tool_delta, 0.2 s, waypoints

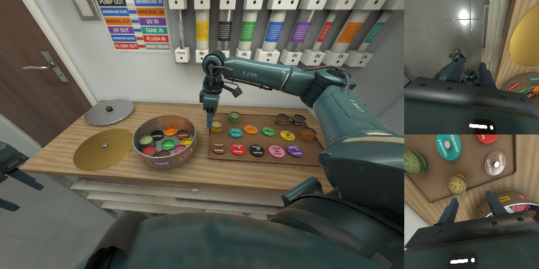R 37 337 438, 0 100 -1, -21 -1 -98, 64. L -393 302 119, 1 100 0, 32 0 95, 36. Base. Head -26 44. Camera 1252, 0 70 72, 100 0 0

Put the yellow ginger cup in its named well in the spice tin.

R518470518500500492500 L500500500500500502500 B499500500 E501499
